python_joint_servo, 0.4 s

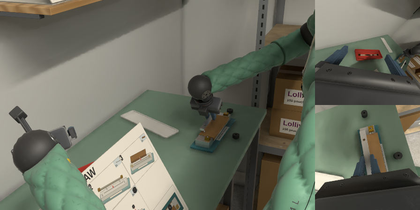R joints 22 57 -57 113 27 -106 -39, 541 -442 898, -1 -58 -82, -100 2 0, 17. L joints 6 46 -13 116 -100 43 -21, 719 270 1129, 58 -72 -38, -70 -68 22, 110. Torso joints 942. Base. Camera 116 865 1584, 41 -81 -42, -90 -44 -3
right.servo_j([0.377, 0.986, -0.989, 1.979, 0.463, -1.849, -0.682])
right.gripper.move(0.017)
left.servo_j([0.101, 0.797, -0.226, 2.020, -1.744, 0.754, -0.360])
left.gripper.move(0.110)
torso.move(0.942)
base.move(0.000, 0.000, 0.000)

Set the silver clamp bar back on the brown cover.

right.servo_j([0.372, 0.979, -0.995, 1.963, 0.452, -1.835, -0.681])
right.gripper.move(0.009)
